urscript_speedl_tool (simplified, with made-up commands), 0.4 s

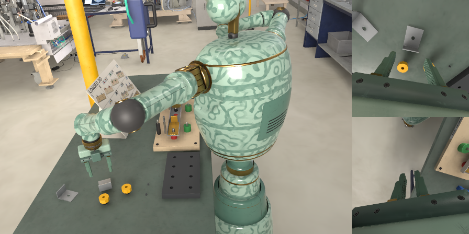R 210 614 1531, 0 100 0, -89 0 -45, 20. L -346 735 893, 0 100 1, 95 0 32, 63. Base. Camera 1693, -4 50 86, 100 8 0

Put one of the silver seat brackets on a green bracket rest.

right: speedl(in_tool([0.000, 0.000, 0.000, 0.00, 0.00, 0.00]), a=5)
right: rq_move(210)
left: speedl(in_tool([-0.007, 0.002, 0.075, 0.03, -0.01, 0.01]), a=5)
left: rq_move(108)
set_base([0.000, 0.000, 0.000])
